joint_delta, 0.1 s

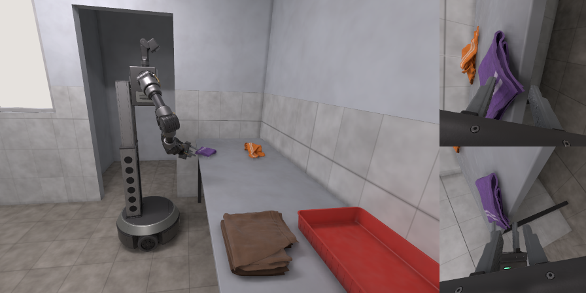R joints 32 47 -117 95 41 -4 -44, 370 -190 55, 59 66 -46, -31 -35 -89, 30. L joints 13 -1 -92 57 58 -24 -53, 434 -50 17, 88 -24 -40, -39 11 -91, 50. Torso joints 934. Base. Camera 186 -1798 638, 25 92 -30, 97 -24 4

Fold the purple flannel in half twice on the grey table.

R499499500499501501500500 L512497497490490494514500 B500500500
